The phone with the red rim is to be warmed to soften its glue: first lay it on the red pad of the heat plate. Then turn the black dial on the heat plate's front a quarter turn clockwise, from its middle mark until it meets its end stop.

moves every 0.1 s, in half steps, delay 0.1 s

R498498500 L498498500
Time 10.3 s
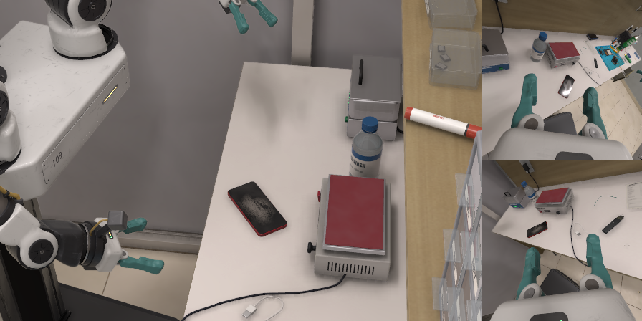C541 R464739471578547540539514409072e383647458 L509723606552549430431475432072e447634612

L499504492
L499514480
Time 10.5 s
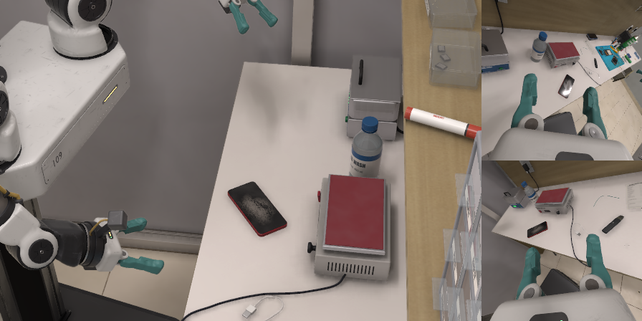C541 R464739471578548540539514409072e383647458 L509724606552549430431475432072e447634612

L498526466502502500500
L500540453506504501500
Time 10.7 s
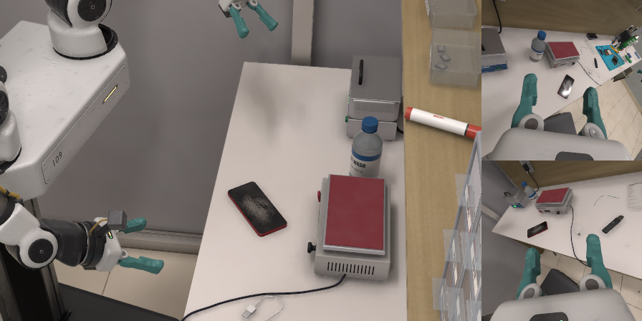C541 R464739471578548540539514409072e383647458 L509726603551549430431475432072e448635612

L502554443512508500500
L503568435516512501500
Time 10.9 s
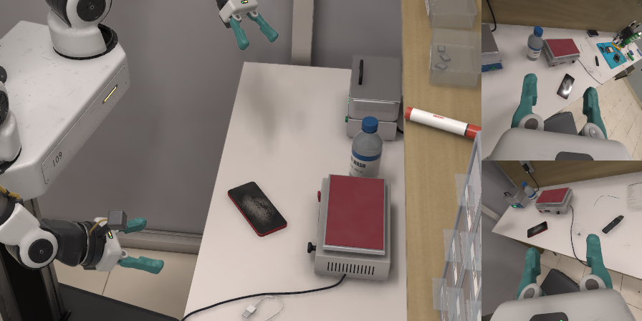C541 R464739471578548540539514409072e383647458 L509732597550552430429478433072e451636612

L502576431518514501500
L502580429518514501500
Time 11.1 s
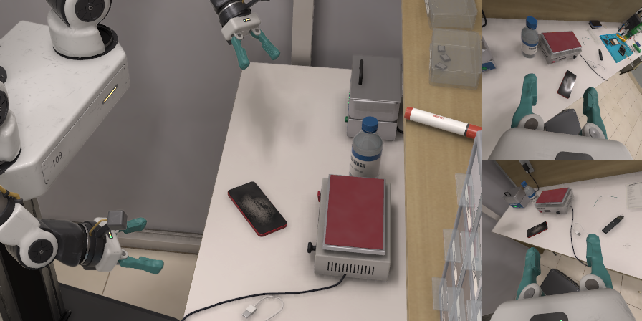C541 R464739471578548540539514409072e383647458 L509740589546556431426482436072e456639611

L500580429520514501500
L498580429520512501500
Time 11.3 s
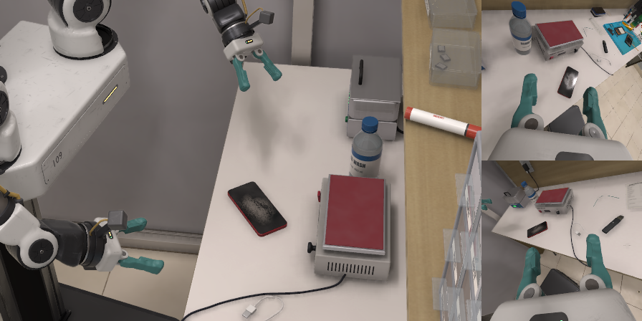C541 R464739471578548540539514409072e383647458 L510748582542561433423486438072e461643611

L494576428520512501500
L491576426520514501500
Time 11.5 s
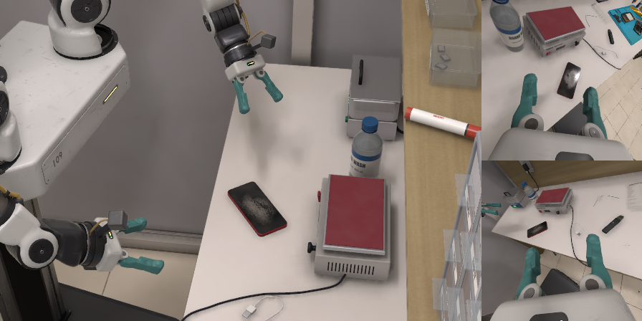C541 R464739471578548540538514409072e383647458 L509757574539566435420490441072e467647609

L490570429520514501500e552540448
L490562433518512501500e551534394
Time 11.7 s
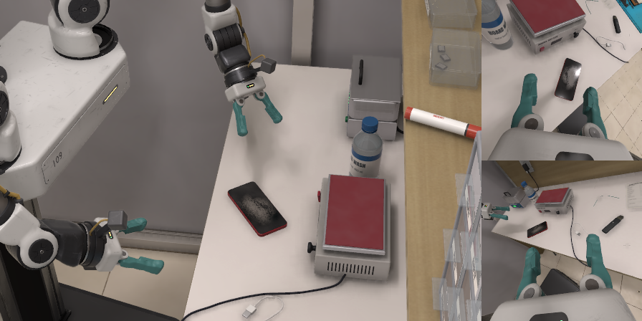C541 R464739471578548540538514409072e383647458 L509764567536570438417494445072e473652605

L490562433516510501500e541534353
L492566432516510501500e528548347
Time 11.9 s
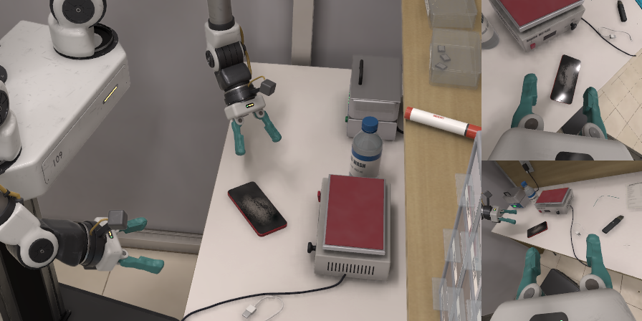C541 R464739471578548540538514409072e383647458 L508771560533574441415496448072e477655591

L495572434516510499500e515556367
L497570448e511562401
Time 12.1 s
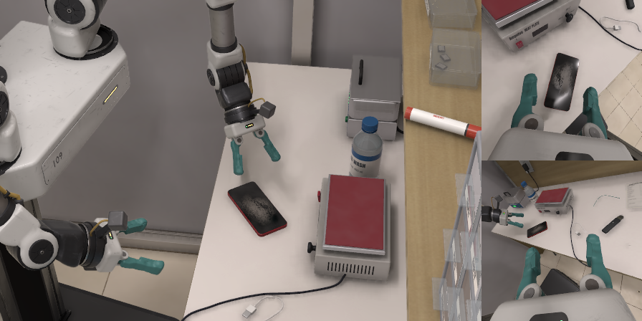C541 R464739471578548540538514409072e383647458 L507779553530577444413499451072e479661577

L500564465506502499500e508560430
L503548481e506552452
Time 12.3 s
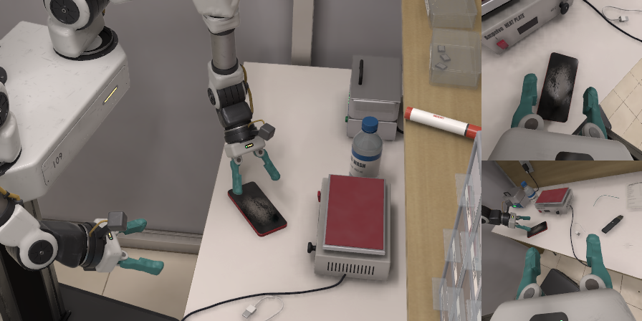C541 R464739471578548540538514409072e383647458 L507786548529578445412500452072e480668569

L503530491e500536464
L502514498
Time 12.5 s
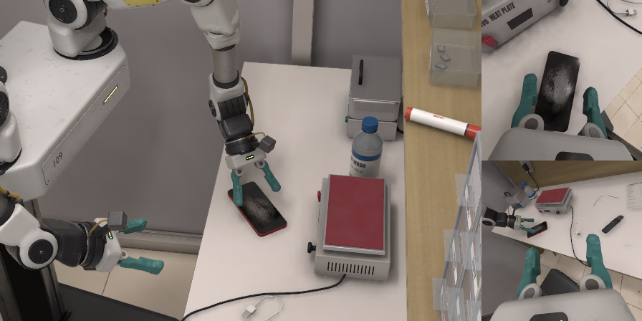C541 R464739471578548540539514409072e383647458 L507790547529578445412500453072e480672566

hold
hold
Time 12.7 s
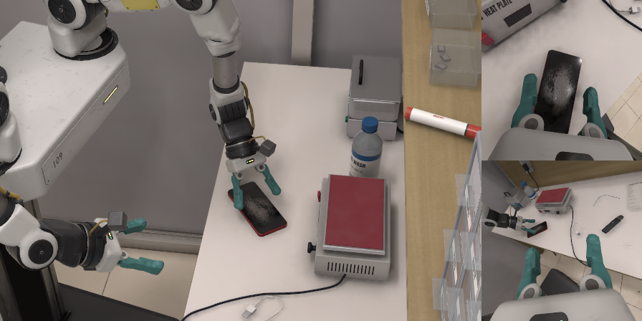C541 R464739471578548540539514409072e383647458 L507790547530578445412500452072e480673565

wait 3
L498496502
hold
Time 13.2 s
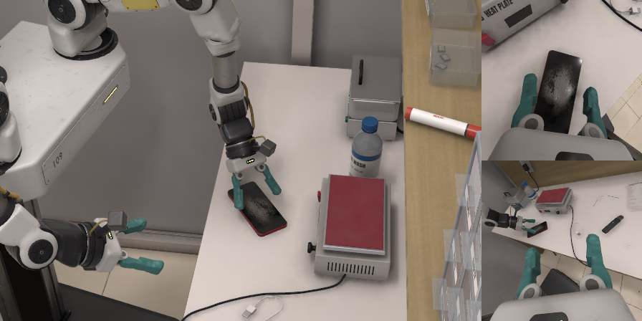C541 R464739471578548540539514409072e383647458 L507790547530578446412500452072e480672565

hold
hold
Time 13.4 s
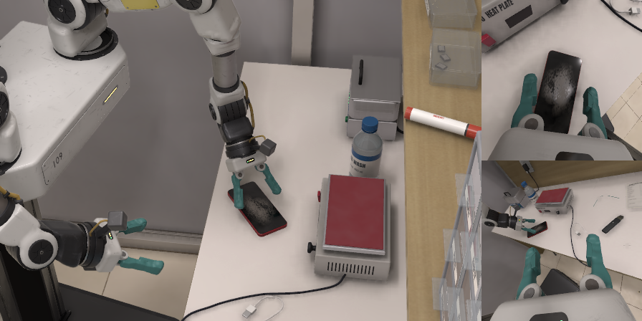C541 R464739471578548540539514409072e383647458 L507790547530578446412500452072e480672565

L498508502
L498516502e502522487
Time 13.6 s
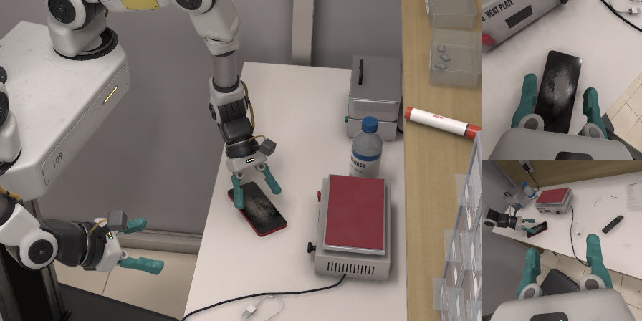C541 R464739471578548540539514409072e383647458 L507790547530578446412500452072e480673565

L498520502e501530482
L498520502e499528480
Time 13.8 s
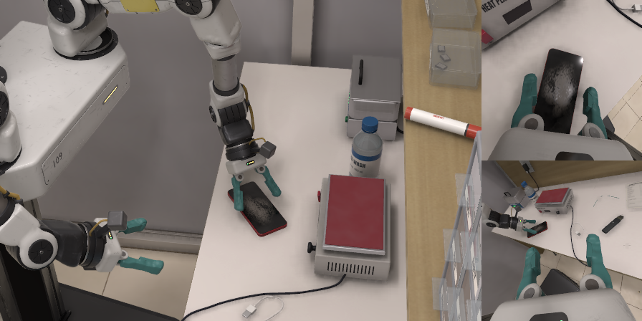C541 R464739471578548540539514409072e383647458 L507793547530578445412500452072e480675563

L498518502e499528484
L500514500e497522482
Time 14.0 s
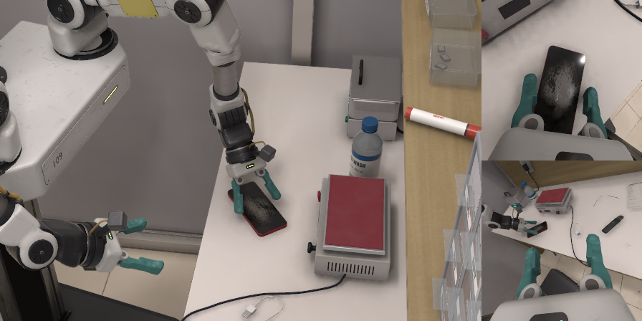C541 R464739471578548540539514409072e383647458 L507795547530578445412500452072e480678561

L500510502e495516483
L498506502e496514487
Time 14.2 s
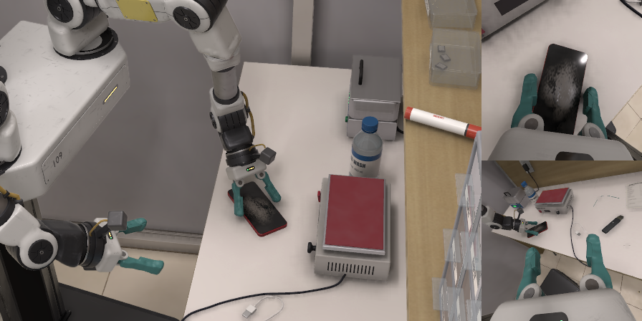C541 R464739471578548540539514409072e383647458 L507796547530578445412500452072e480680559

Le496508490
hold
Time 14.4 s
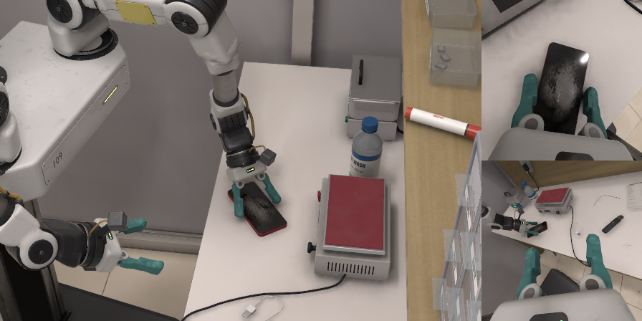C541 R464739471578548540539514409072e383647458 L507797547530578445412500452072e479680558

hold
L500498502498500500484
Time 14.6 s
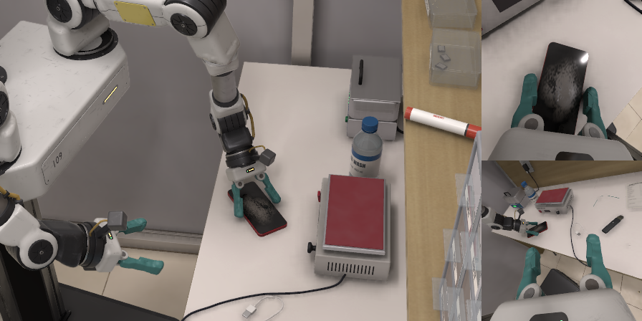C541 R464739471578548540539514409072e383647458 L507797547530578445412500452072e479681558

hold
hold
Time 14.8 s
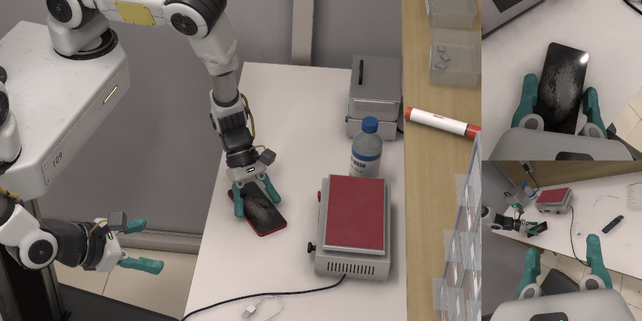C541 R464739471578548540539514409072e383647458 L507797547530578445412500452068e480681558

hold
L498498500
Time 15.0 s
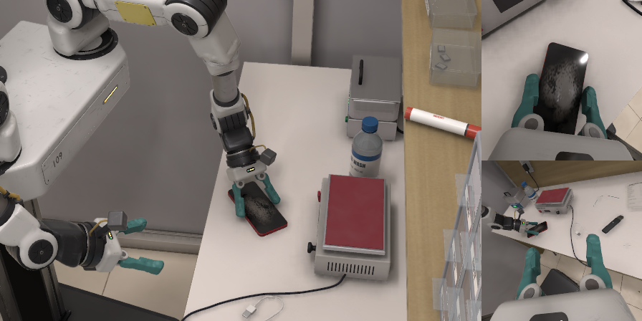C541 R464739471578548540539514409072e383647458 L507797547529578445412499452067e480681558

L498490500
L500480500e487486482
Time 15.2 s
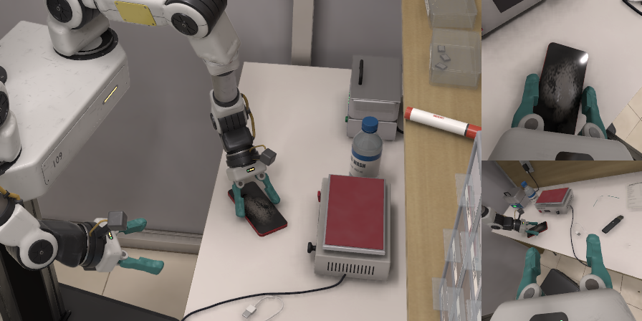C541 R464739471578548540539514409072e383647458 L507796547530578445412499452067e479680558

L504466499e479478475
L510452496500504498500e475470474
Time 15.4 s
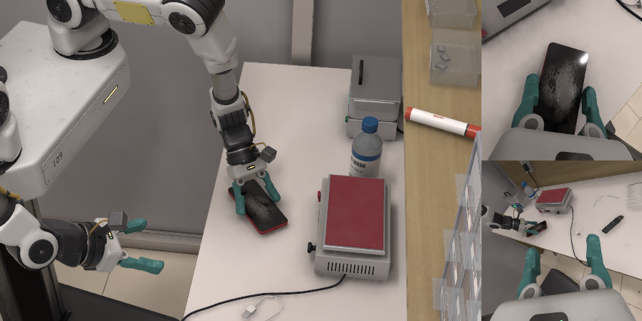C541 R464739471578548540539514409072e383647458 L508793547529578445412499452067e477678556

L522440488500510498500e474462478
L533434482500520500500e478458490
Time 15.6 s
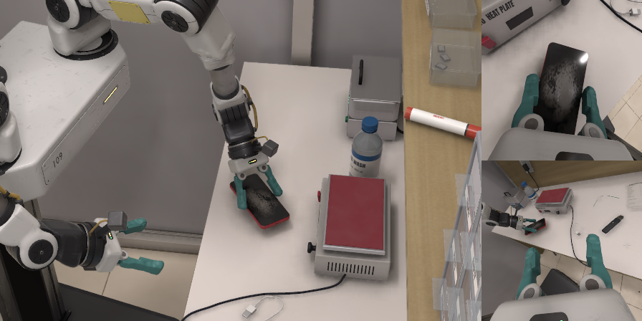C541 R464739471578548540539514409072e383647458 L510787546528578444411500455067e475674553

L548434473500528500500
L560438471500534500500
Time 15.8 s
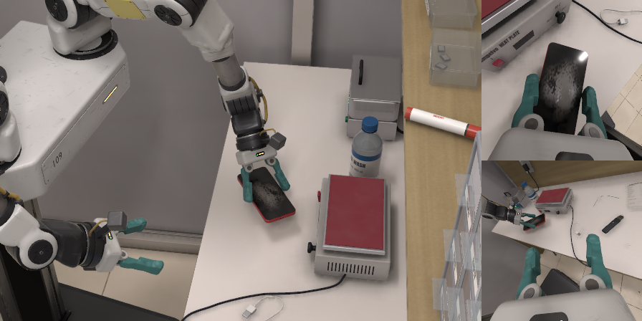C541 R464739471578548540539514409072e383647458 L514781543523578442407500464067e473670553

L569444468500536500500
L573452467500536500500
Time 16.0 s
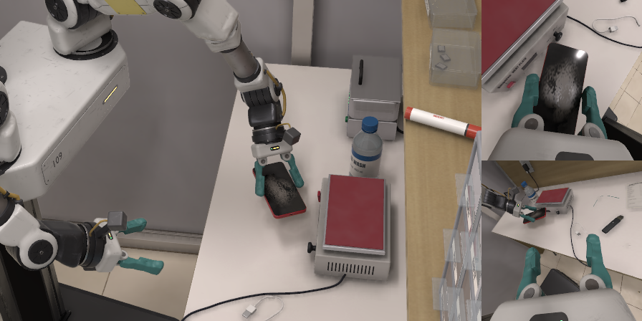C541 R464739471578548540539514409072e383647458 L521775540515578440403500476067e473669554

L579462466500536498500
L583472465498536498500
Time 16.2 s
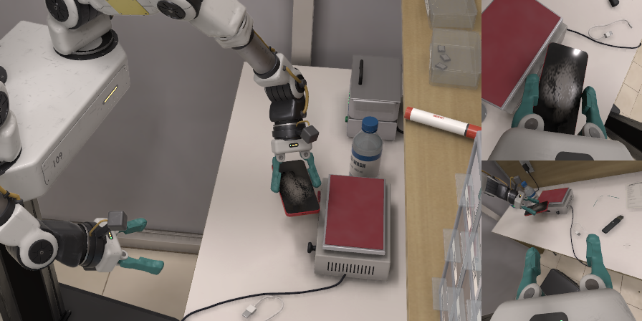C541 R464739471578548540539514409072e383647458 L530771536507578438401500489067e475672555

L586482467498534498500
L586490469498532498500
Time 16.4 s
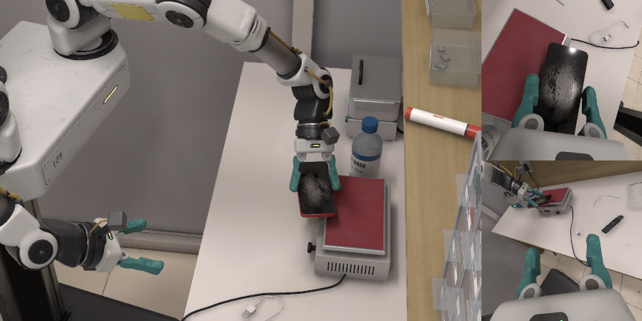C541 R464739471578548540538514409072e383647458 L539769532498578438400500502067e479679557

L576502472500522498500
L563512477500512498500
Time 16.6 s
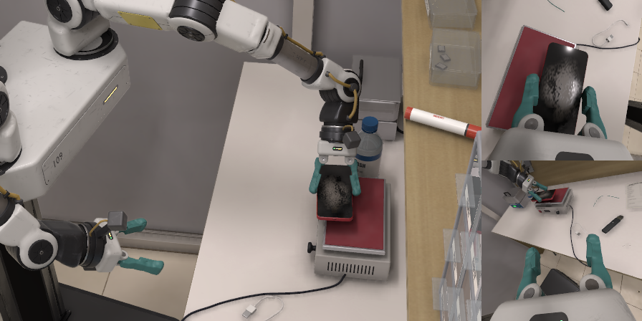C541 R464739471578548540538514409072e383647458 L547769529492579439401499512067e482689561

L540518485
L519520495
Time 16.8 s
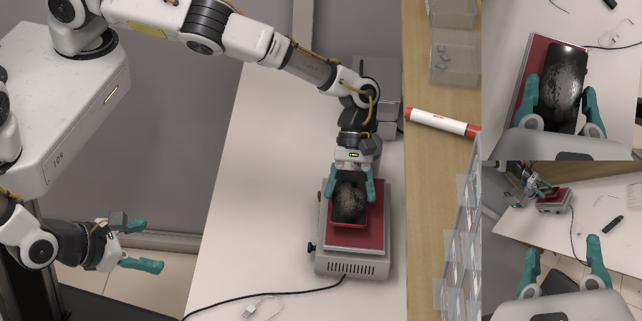C541 R464739471578548540538514409072e383647458 L552771527491579439401500514067e484698566

L506512499
hold
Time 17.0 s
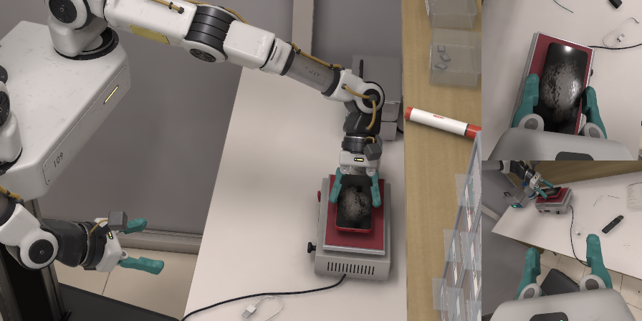C541 R464739471578548540539514409072e383647458 L553773527492579439401500513067e485702568

hold
L496498501498500500500
hold
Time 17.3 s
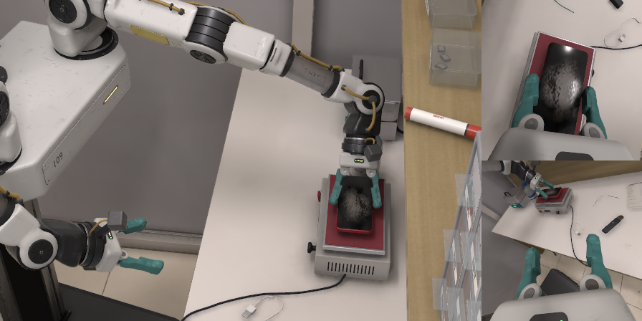C541 R464739471578548540539514409072e383647458 L553773527492578438401500513067e485702568

hold
hold
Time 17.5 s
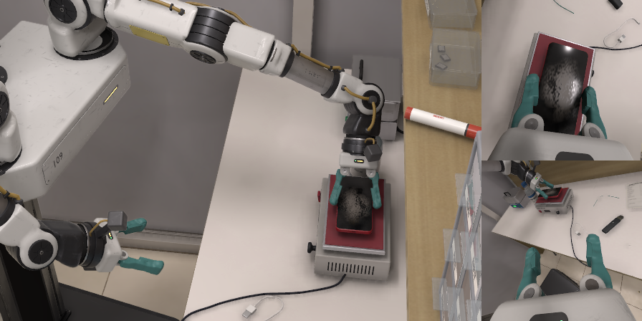C541 R464739471578548540539514409072e383647458 L553773527492578438401500513067e485702568

hold
hold
L496496503
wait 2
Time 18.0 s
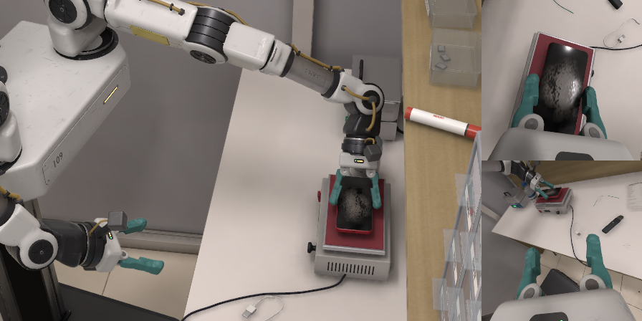C541 R464739471578548540539514409072e383647458 L553773527492578438401500513067e485702568

hold
L496504501
L496512501
